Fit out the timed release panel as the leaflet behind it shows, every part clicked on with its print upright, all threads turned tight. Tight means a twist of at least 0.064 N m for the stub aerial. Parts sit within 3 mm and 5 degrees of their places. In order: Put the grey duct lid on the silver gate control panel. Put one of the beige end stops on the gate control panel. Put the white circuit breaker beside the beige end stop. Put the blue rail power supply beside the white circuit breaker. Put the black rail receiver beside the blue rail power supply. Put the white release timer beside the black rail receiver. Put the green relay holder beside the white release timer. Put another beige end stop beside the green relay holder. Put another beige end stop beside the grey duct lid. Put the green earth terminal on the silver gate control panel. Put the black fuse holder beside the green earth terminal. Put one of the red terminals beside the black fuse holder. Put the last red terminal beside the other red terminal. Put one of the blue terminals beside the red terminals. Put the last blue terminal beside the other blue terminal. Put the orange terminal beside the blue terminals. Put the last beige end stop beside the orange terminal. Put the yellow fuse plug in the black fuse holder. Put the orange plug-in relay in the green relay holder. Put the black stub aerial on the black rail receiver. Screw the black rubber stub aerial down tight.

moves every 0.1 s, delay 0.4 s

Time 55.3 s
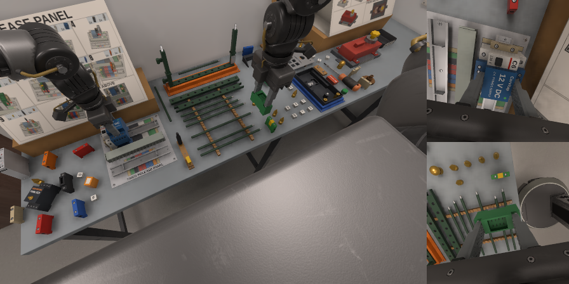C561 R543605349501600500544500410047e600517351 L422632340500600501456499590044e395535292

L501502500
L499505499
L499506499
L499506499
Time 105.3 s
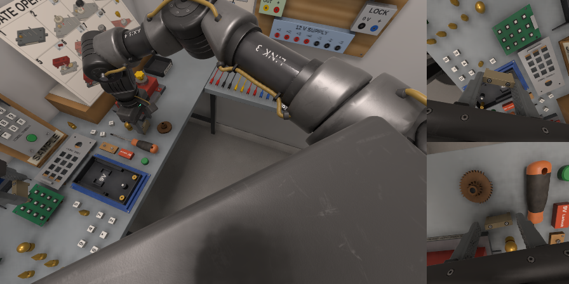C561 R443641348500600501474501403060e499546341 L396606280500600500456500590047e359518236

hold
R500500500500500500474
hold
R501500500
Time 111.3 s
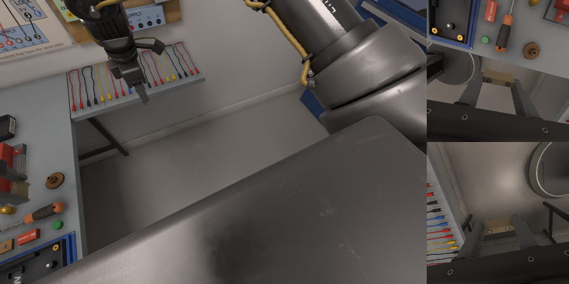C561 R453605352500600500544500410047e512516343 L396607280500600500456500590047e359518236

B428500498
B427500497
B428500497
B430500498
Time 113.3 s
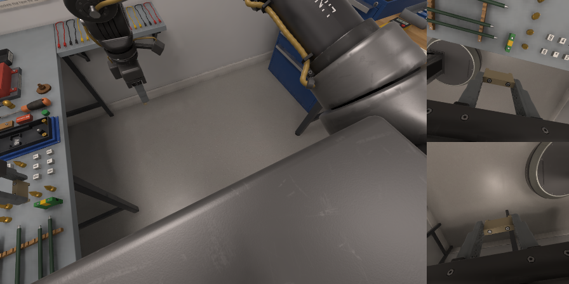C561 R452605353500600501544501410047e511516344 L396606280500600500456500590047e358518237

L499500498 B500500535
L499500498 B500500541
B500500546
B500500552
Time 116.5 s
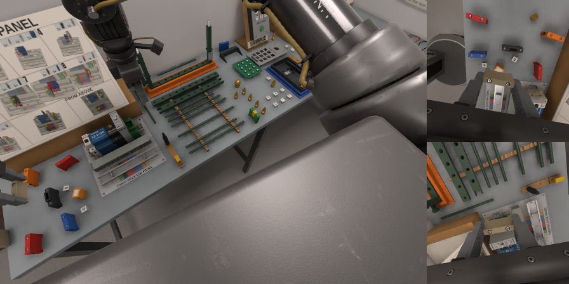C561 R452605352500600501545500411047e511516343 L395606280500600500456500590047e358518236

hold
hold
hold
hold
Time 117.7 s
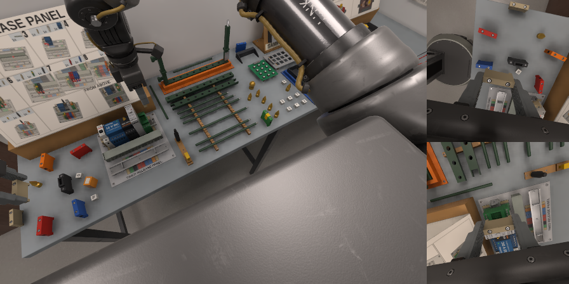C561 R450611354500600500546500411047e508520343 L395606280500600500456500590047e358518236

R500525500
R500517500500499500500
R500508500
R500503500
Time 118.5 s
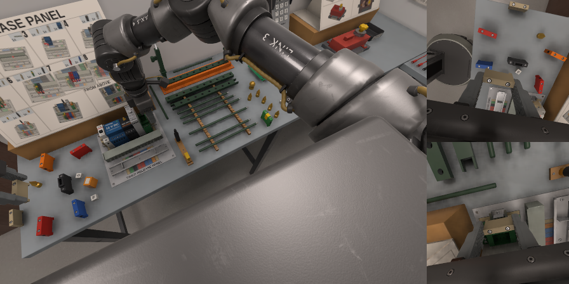C561 R448637356500600500549501413047e503540343 L396606280500600500456500590047e359518236

R496503498
R497505498
R499506499
R500507500
R500508500
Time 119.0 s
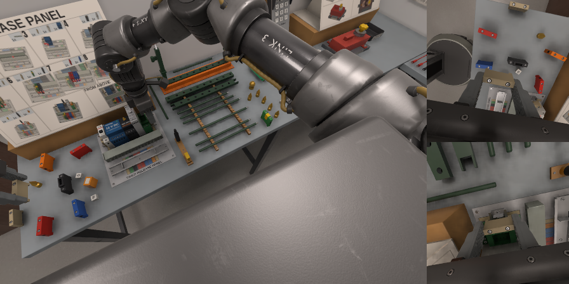C561 R447638356500600500549501413047e503540343 L396606280500600500456500590047e358518236

R500507500
R500507499
R500509499
R499510499
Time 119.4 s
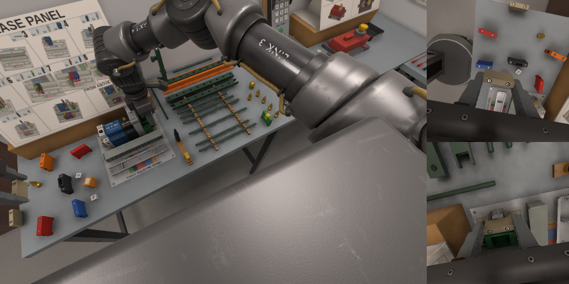C561 R447641355500600500549501413047e501542342 L396606280500600500456500590047e358518236

hold
R499509499
R499505499
R500502499
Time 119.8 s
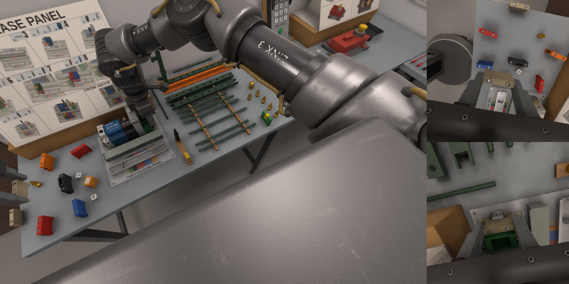C561 R447641356499600501549501413047e501543343 L395606280500600500456500590047e358518237

R500499499 L499500501
R500498499
R500497499
R500497500
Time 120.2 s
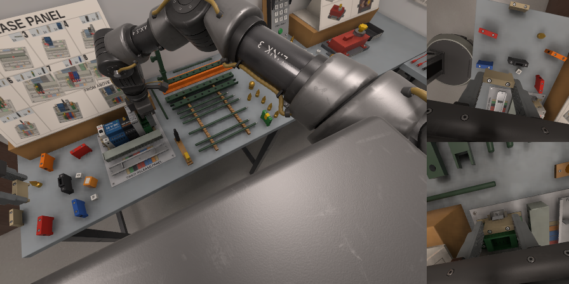C561 R447641356499600501549501413047e501543343 L395606280500600500456500590047e358518236

hold
hold
R500499499500500500500
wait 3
R500500500
hold
hold
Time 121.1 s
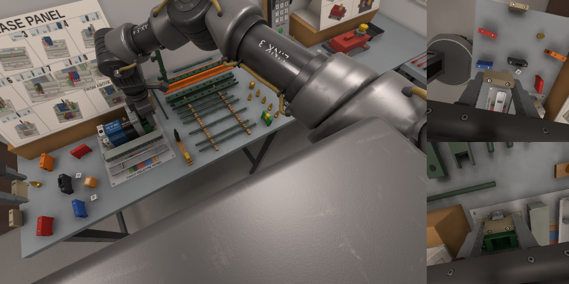C561 R447641355499600501549501413047e502543343 L395606280500600500456500590047e358518236

hold
R500500500500500500510
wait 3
R501497500 L502501501
R501488499 L507505505
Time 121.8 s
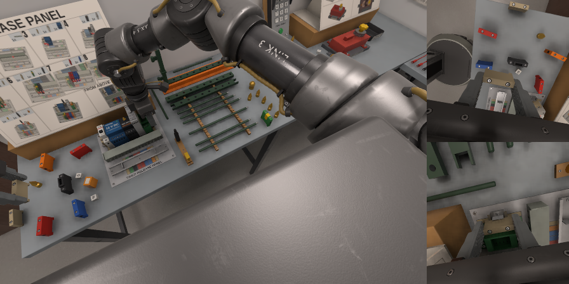C561 R447641355499600501549501413051e502543343 L395606280500600500456500590047e358518236

R501477500 L513510510
R505464500 L521517518500499500500
R514458499 L527523524
R528460499500501499500 L532526528500499500500
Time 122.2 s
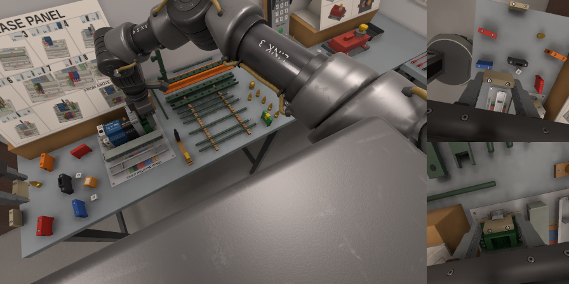C561 R447640355499600501549501413057e502543343 L396607280500600500456500590047e359518236

R541469499 L535527529501499500500
R551480498499501500500e548476522 L535528529501498500500e525516548
R555486497499501500500 L535528529
R556490497 L534527529500499500500
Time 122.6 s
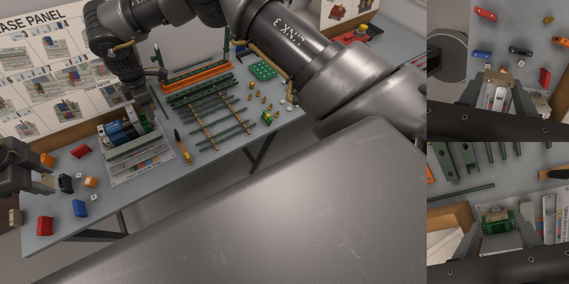C561 R451626355499600501549501413057e506533345 L405615288500600499455500589047e362521249

R555491497499501499500 L532526527500499500500
R556491497499502499500 L528524524501499500500
R556491497e552489508 L523520520501499500500
R556490496e553489505 L517514515501499500500
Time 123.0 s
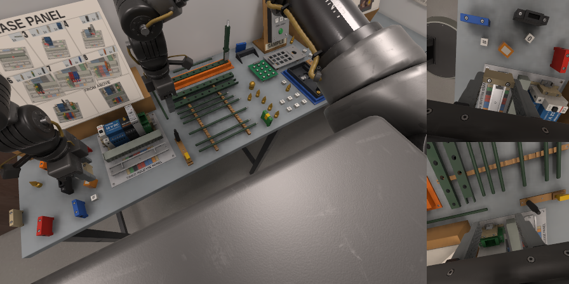C561 R471617354500600501548501412057e525523353 L419627300500600500453500588047e372528270

R556490496499501500500e554491502 L512509509
R556491496e556493500 L506504504
R556491497499501499500e555495497
R555491497499501499500e554495493
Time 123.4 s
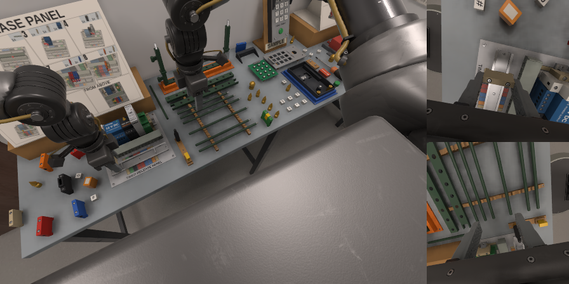C561 R494613353500600501546501411057e546518358 L430636310500600500452500588047e383537283

R553491497 L499500500
R549492497500501499500
R540493497500501499500
R529495498
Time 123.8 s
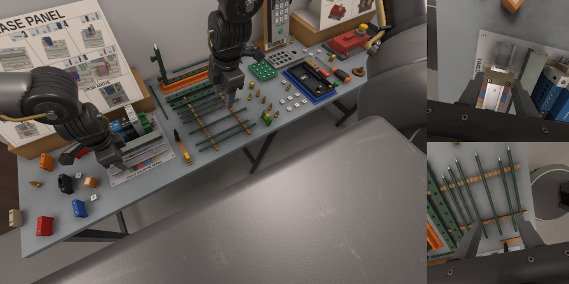C561 R517610352500600500545500411057e569515359 L432638312500600500451500587047e386539286

R519497499
R509499499
hold
R500500500
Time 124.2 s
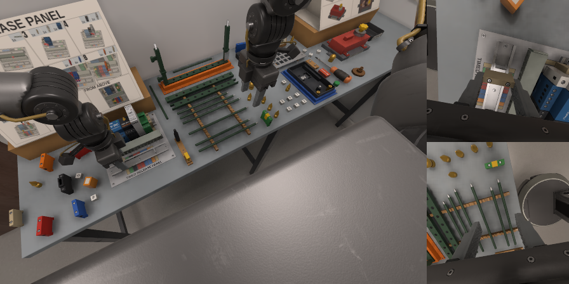C561 R535606351500600500544500410057e590515354 L432638312500600500451500587047e386539286

hold
hold
L500501500
L500502501
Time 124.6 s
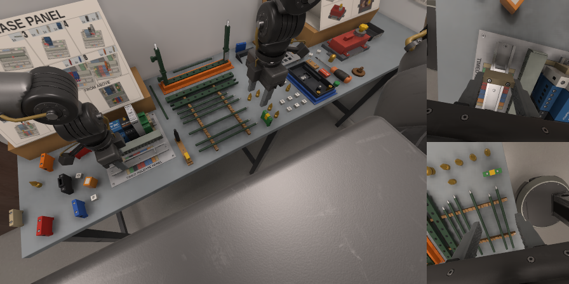C561 R539606350500600500544500410057e596515352 L432638312500600500451500587047e386539286

L500504501
L500506501
L500507500
L500508500
L500508500
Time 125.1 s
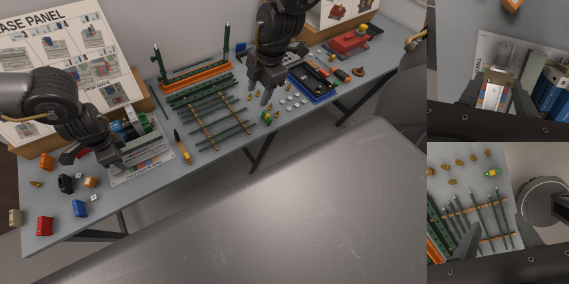C561 R539606350500600500544500410057e596515352 L432638312500600500451500587047e386540286

L501507500
L501508500
L501509500
hold
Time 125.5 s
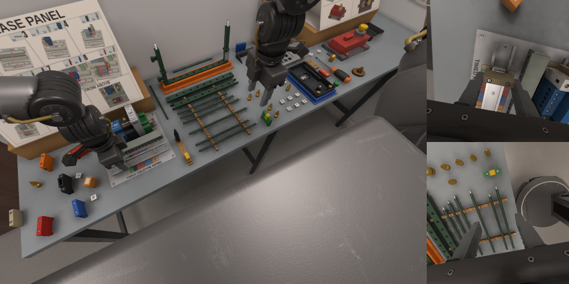C561 R539606350500600500544500410057e596515352 L432641312499600500451500587047e386542286

hold
L500507500
L500503500
L500501500
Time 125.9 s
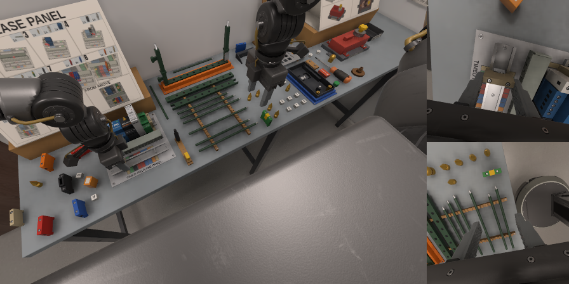C561 R539606351500600500544500410057e595515353 L432642313499600500451500587047e386543287

L500498500e501496500
Le502494501
hold
hold
hold
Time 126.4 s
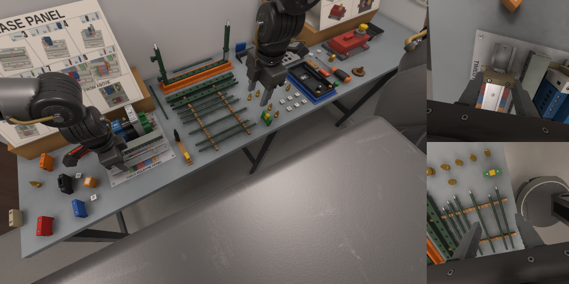C561 R539606350500600500544500410057e596515352 L432641312500600500451500587047e386542286

hold
L500500500
hold
hold
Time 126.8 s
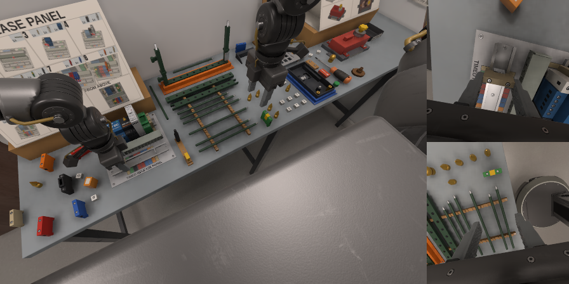C561 R539606350500600500544500410057e596515352 L432642312500600500451500587047e387541287

hold
L500500500500500500510
hold
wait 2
L500499499
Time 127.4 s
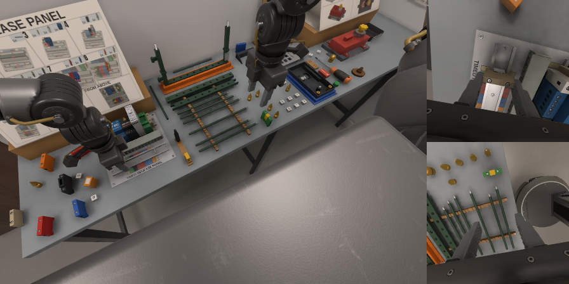C561 R539606350500600500544500410057e596515353 L432642312500600500451500587047e387542287

R504505502 L500490499
R510512504500500500504 L498479498
R518522508 L493466494
R524531511500501501507 L487458488
R528536512 L477459480
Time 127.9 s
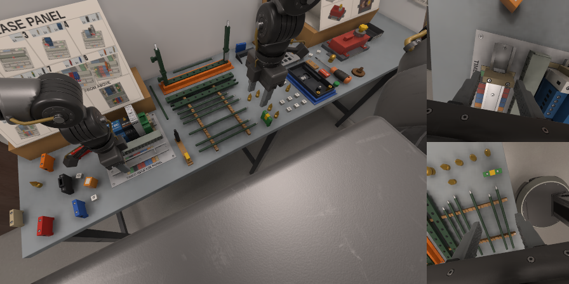C561 R539606350500600500544500410057e596515353 L432642312500600500451500587057e387541287

R528537512 L469467472499501500500e473472464
R524534510 L463473467499502500500e469476457
R519530508 L460476465e469482452
R513523505 L460478465499502500500e469486448
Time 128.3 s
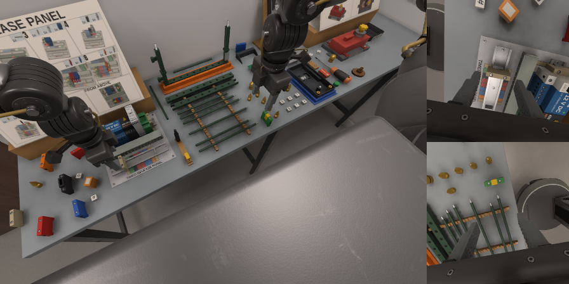C561 R546615354500600500544500410064e602523352 L429629309500600500451499587057e383532282

R508517503e506516499 L460479465499502500500e472489445
R504508502e504511499 L464481468e477491448
L469484472500501500500e483494454
R499500500 L477488480
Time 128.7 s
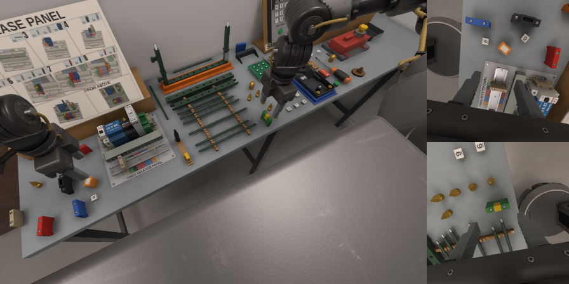C561 R556629358500600499543500410064e610533351 L415617297500600500453500588057e370522265

L483491486499501500500e494495476
L491495493e499494489
Le500497497
hold
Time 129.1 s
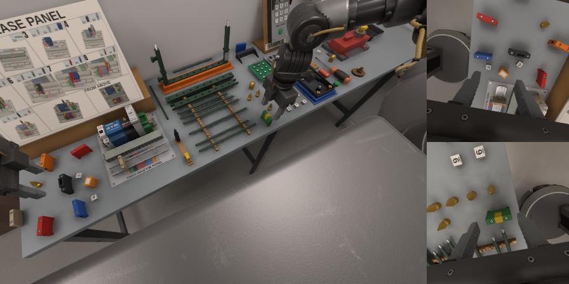C561 R558634359500600500543500410064e612537350 L400609284500600500455500589057e360518243

hold
hold
R500506500
R501512500
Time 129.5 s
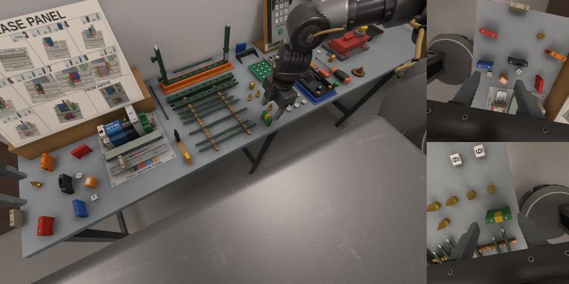C561 R558634359500600500543500410064e611538350 L396606280500600500456500590057e359517236

R501517500
R500517500 L500500500
R500513500
R500508499
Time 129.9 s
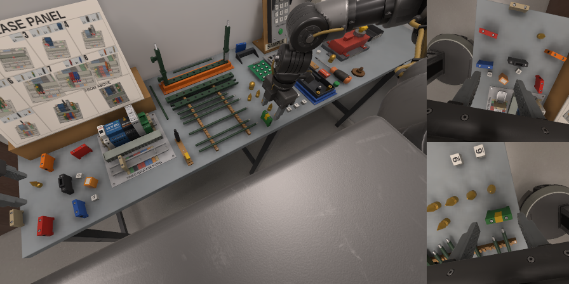C561 R558635359500600500543500410064e611538351 L396606280500600500456500590057e359517237

R500504499e500505500
Re500505500
hold
R500500500500499500472
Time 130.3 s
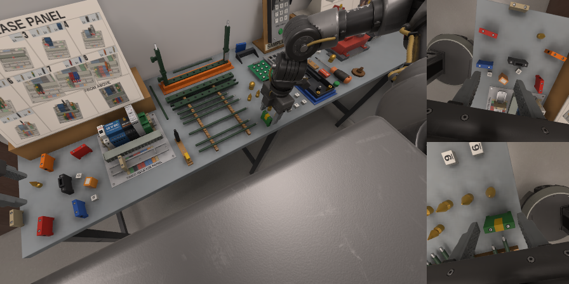C561 R558641359500600500543500410064e610542351 L396606280500600499456500590057e359517236

hold
hold
hold
hold
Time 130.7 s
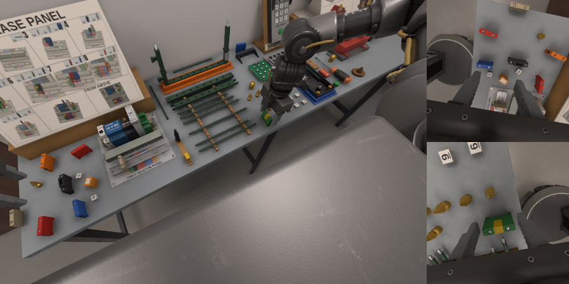C561 R558642359500600500543500410064e610543351 L396606280500600499456500590057e359517236

hold
R500490500500501500500
R499480499
R495466497500503500500
R489458495500506499500
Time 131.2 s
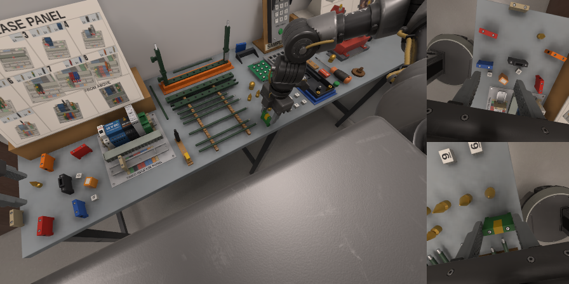C561 R558642359500600500544500410049e610543351 L396606280500600499456500590057e359517236

R480454491500511499500
R473457487499516500500
R465463484499521500500e468466509
R459470481499525500500e457463511
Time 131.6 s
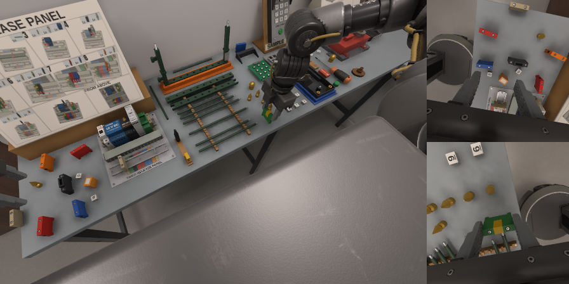C561 R557635358499600500542500409049e611539350 L396606280500600499456500590057e359517236

R455476479500526500500e451467511
R455481478500526500500e450474509
R459484480499525500500
R465486483499522500500
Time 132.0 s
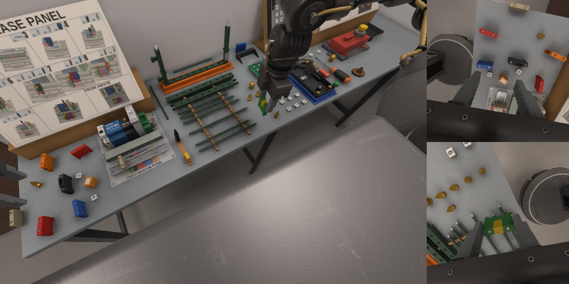C561 R547617354500600500521500402049e604528353 L396606280500600499456501590057e359517236

R474490487499516501500
R483494492500510501500
R492497496500505500500
R497499499500502500500
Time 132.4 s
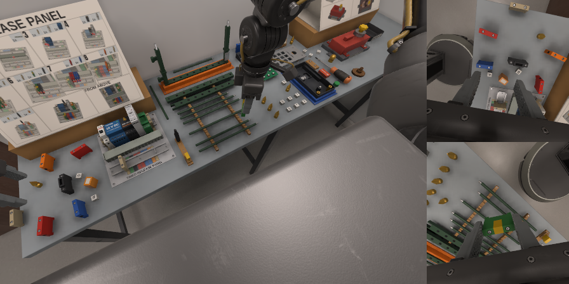C561 R529608345501600500485500401049e584516357 L396606280500600499456500590057e359517236

hold
hold
hold
B500500498
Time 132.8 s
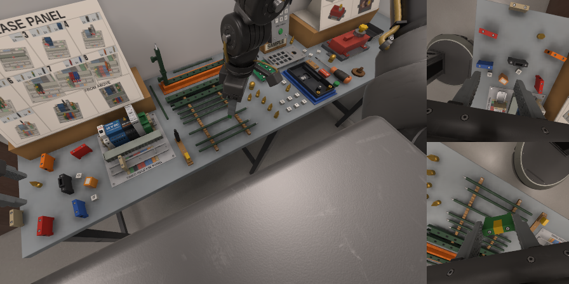C561 R521605341500600500468500405049e575513357 L396606280500600499456500590057e359517236

B500500492
B500500483
B500500474
R502500500 B500500465
L502500501 B500500457
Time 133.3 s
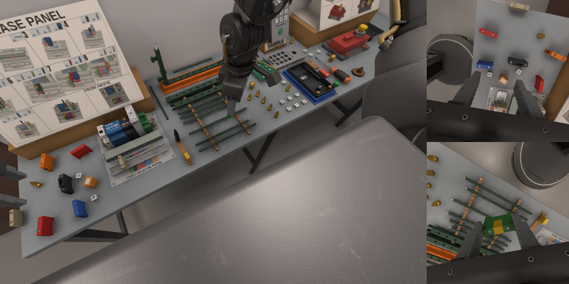C561 R521605341500600500468500405049e575513357 L396606280500600500456500590057e359517236

L501500501 B500500449
R501499500 B500500442
B500500437
R501500500 B500500432
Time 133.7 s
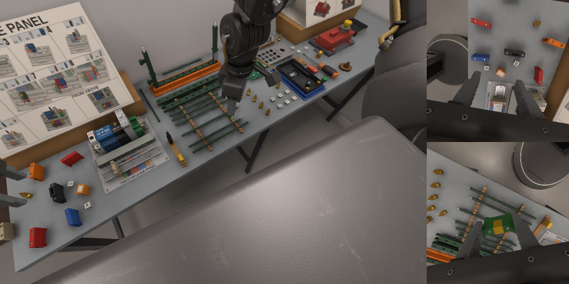C561 R521606341500600500468500405049e575513357 L396606280500600500456500590057e359517236

L501499500 B500500427
R501500500 B500500422
B500500420
B500500418
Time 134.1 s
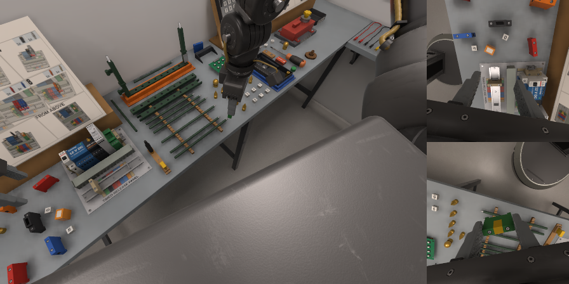C561 R521605341500600500468500405049e575513357 L396606280500600499456501590057e359517237

L500500500 B500500418
L500500500 B500500418
B500500420
B500500421
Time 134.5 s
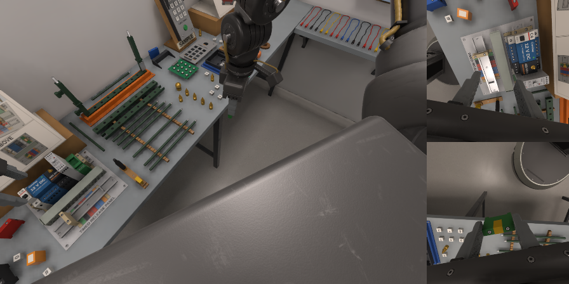C561 R521605341500600500468500405049e576513357 L396606280500600499456501590057e359517237

B500500426
B500500429
B500500434
B500500440
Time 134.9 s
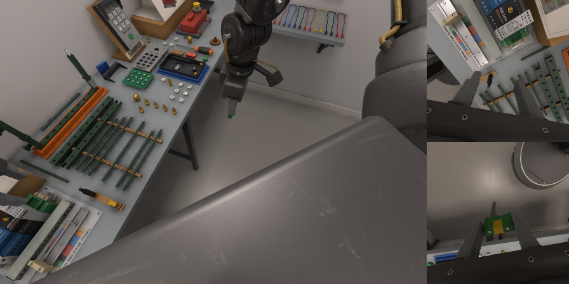C561 R521605341500600500468500405049e576513357 L396606280500600499456501590057e359517237

L500500499 B500500448
B500500454
R499499499 B500500462
L499500499 B500500470
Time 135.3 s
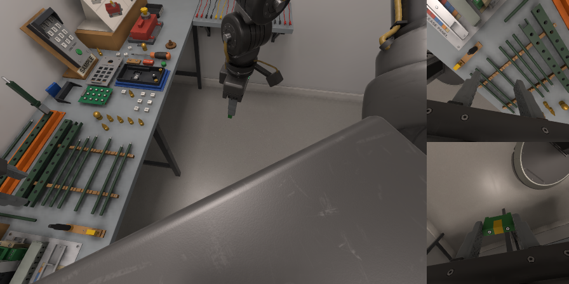C561 R521605341500600500468500405049e575513357 L396606280500600499456501590057e359517237

B500500479
R499500500 L499500499 B500500488
B502500496
R499500500 B509500500
